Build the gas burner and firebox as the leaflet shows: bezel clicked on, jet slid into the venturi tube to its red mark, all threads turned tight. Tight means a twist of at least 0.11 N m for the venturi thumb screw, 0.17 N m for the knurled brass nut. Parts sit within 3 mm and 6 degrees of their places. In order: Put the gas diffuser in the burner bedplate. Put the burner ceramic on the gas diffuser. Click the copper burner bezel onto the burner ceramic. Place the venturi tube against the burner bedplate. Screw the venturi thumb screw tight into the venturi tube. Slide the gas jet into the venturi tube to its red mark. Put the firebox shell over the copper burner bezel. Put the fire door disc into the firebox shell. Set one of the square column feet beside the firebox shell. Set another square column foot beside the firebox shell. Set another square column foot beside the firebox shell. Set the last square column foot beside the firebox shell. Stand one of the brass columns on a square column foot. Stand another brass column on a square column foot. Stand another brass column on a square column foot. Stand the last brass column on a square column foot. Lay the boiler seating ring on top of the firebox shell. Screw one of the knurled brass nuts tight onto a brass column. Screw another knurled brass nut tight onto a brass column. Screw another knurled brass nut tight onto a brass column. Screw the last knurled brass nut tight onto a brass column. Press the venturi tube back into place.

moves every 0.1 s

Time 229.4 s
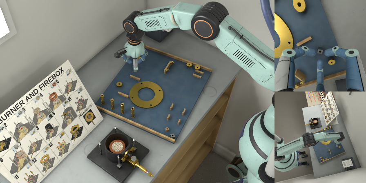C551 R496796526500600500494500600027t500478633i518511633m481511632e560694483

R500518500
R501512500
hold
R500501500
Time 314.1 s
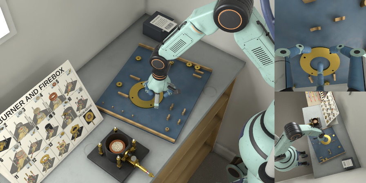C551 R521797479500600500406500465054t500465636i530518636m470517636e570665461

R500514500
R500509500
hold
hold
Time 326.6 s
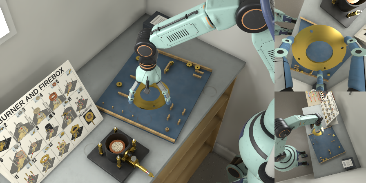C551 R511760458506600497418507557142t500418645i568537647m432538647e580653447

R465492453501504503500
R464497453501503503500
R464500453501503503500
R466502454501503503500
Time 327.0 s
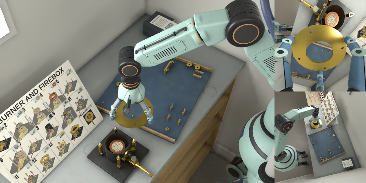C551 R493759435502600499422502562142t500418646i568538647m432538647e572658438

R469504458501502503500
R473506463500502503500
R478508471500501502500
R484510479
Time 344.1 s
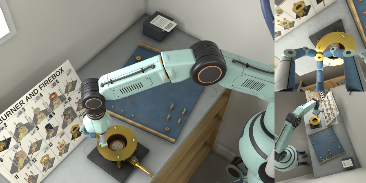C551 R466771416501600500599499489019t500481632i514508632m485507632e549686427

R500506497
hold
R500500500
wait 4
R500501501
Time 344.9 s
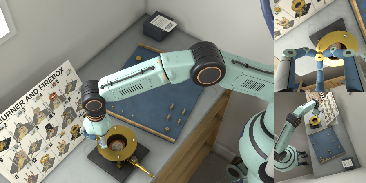C551 R466772415500600499599500488019t500481632i514508632m485507632e548686427

R499502501498500501500
R499503501497500501500
R499503501498500501500
R500505500
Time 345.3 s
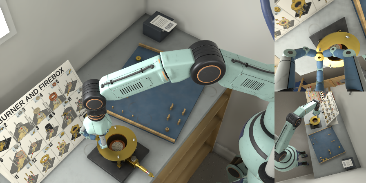C551 R465774415499600496599500488019t500481632i514508632m485507632e548686428

R500505500499500500500
R500505500
R500506500
R500506500
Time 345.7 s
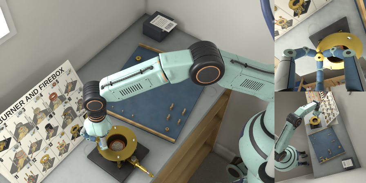C551 R466776415499600496599500488019t500481632i514508632m485507632e548687428

R500506500
R500505500
R500505500
R500506500
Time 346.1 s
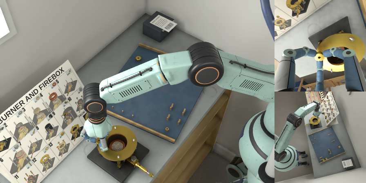C551 R465778415499600496599500488019t500481632i514508632m485507632e547688428

R500506500
R500505500
R500504500
R500503500
Ri494495496m507494494
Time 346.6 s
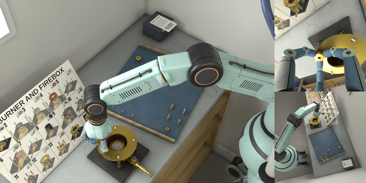C551 R466780415499600496599500488019t500481632i514508632m485507632e547689428

R500500500
hold
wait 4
R499499500502524499500
R498499500503548498500
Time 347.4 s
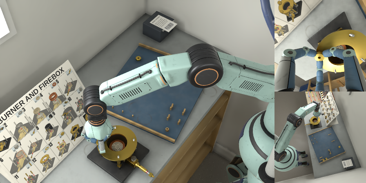C551 R466780415500600498593500464019t500481632i514508632m485507632e547689427

R498499500502557498500
R498499500501558499500
R498499501500558500500
R499499501500558500500
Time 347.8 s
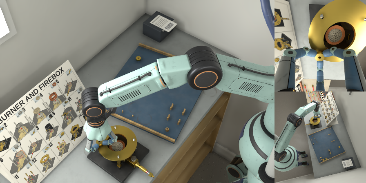C551 R465780415500600500531499405019t500481632i515508632m485508632e546690426

R499499501500558500500
R499500502500558500500
R500499502500559500500
R500499502500558500500
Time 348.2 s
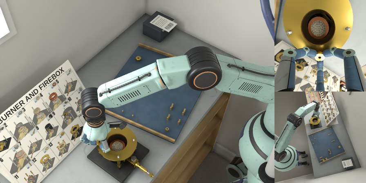C551 R465780415501600500455500411019t500481632i515508632m485508632e546691426

R500500502499558500500
R501499502499558500500
R501499501500558500500
R501500501500558500500
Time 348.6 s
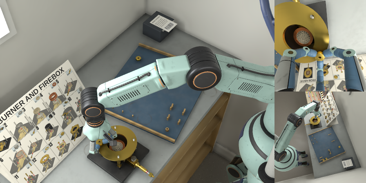C551 R465780415501600500401501490019t500482632i515508632m485508632e546691426

R501499501500558500500
R501499501500558500500
R501500500500558500500
R501499500500558500500
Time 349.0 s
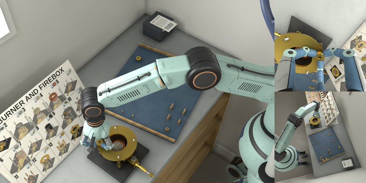C551 R465780415501600500429501571019t500482632i515508632m485508632e546691426

R501499500500558500500
R501500500500558501500t500506496i492495495m505493495
R501500499500559501500
R501499499500559500500
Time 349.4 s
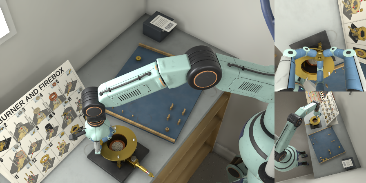C551 R465780416500600500511500599019t500482632i515508632m485508632e546690427

R500499499500558500500
R500500499500558500500
R500499499500559500500
R500499499500553500500
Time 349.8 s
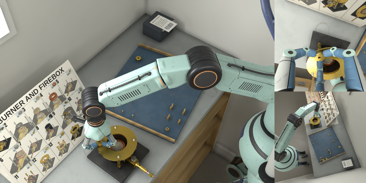C551 R465780416501600500584500554019t500482632i514508632m485508632e546691426

R499500499500532500500
R499499499500511500500
R499499499500502500500
hold
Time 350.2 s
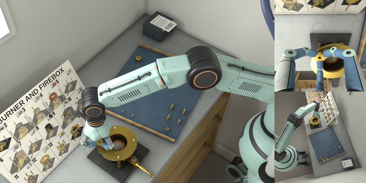C551 R465780415501600500593499537019t500481632i515508632m485508632e546691426

Rt500504498i494496496m505495497
Rt500501499i498499499m502498499
Rt500499500i501500500m499500500
Rt500497500i503501500m497501500
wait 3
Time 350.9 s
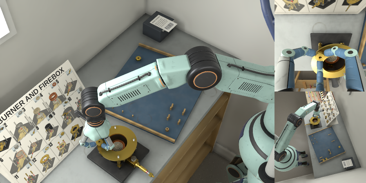C551 R465780415501600500593499537025t500478632i517510633m482509632e546691426

hold
R500500500500496500500
R500500500500475500500
R500500500500453500500
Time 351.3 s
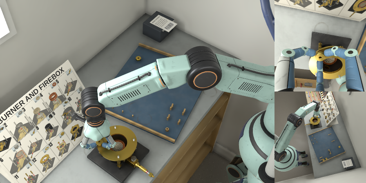C551 R465780415501600500580500561025t500478632i518510633m482509632e546691426

R500500500500444500500i501501500
R500500500500442500500m499501500
R500500500500442500500t500500501
R500500500500442500500i501501500
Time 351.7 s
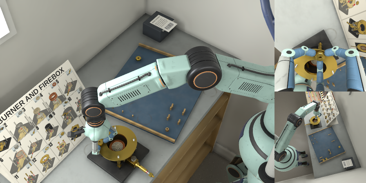C551 R465780415501600500504500600027t500478632i518510633m481510632e546691426

R500500500500442500500m500501500
R500500500500441500500
R500500500500442500500
R500500500500442500500
